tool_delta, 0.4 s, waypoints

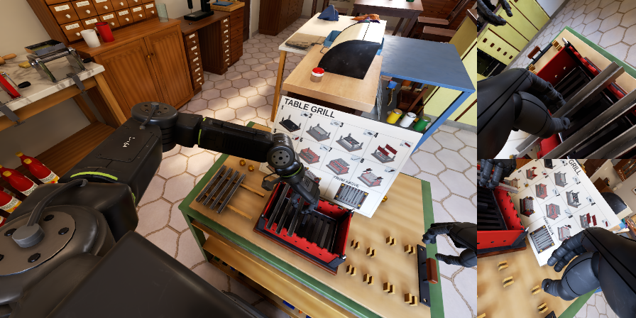R 413 427 125, -1 99 11, -10 -11 99, 18, tips 13 24 104, 20 55 106, 6 55 106, -8 34 55, -18 33 49. L 178 513 265, 1 100 1, -87 0 50, 10, tips 12 -28 105, 20 -50 105, 5 -50 106, -9 -35 47, -18 -35 43. Base. Head 29 49. Camera 641, 0 75 66, 100 0 0

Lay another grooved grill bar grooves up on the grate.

R500500500t500500500m500499500r500500499l500500499 L501502509502497501490t501490497i499505499m500505498r500500500l500500500 B500500500
